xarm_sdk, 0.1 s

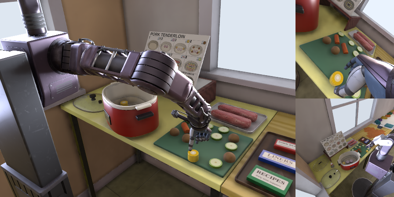R 280 -461 82, -21 14 -97, 98 3 -20, 35, tips 12 7 104, 12 72 105, 5 36 62, -8 34 56, -18 33 50. Base. Camera -389 -758 628, 73 54 -43, 56 -82 -8
arm.set_servo_cartesian([279.8, -461.0, 82.0, -168.2, -8.1, 90.1])
arm.set_gripper_position(367)
arm.move_thumb(12.1, 6.6, 104.4)
arm.move_index(12.1, 71.9, 105.4)
arm.move_middle(5.3, 36.2, 62.3)
arm.move_ring(-8.2, 33.7, 55.6)
arm.move_little(-17.7, 32.5, 50.1)
base.move(0.0, 0.0, 0.0)

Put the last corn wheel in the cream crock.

arm.set_servo_cartesian([279.7, -461.1, 64.5, -168.1, -8.1, 90.1])
arm.move_thumb(12.2, 6.4, 104.4)
arm.move_index(12.1, 72.4, 105.4)
arm.move_middle(5.3, 36.2, 62.4)
arm.move_little(-17.4, 32.5, 50.3)
